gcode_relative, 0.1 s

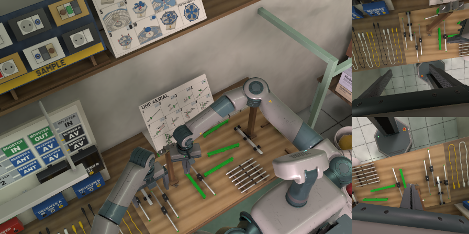R 514 145 247, -1 0 -100, 38 92 0, 2. L 433 360 368, 0 0 -100, 0 -100 0, 128. Base. Camera -242 569 1666, 57 -30 -77, -53 -85 -6

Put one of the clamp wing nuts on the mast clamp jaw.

T1 G91 G1 X16.3 Y-2.0 Z16.8 A0.0 B0.1 C-3.3 S0.5
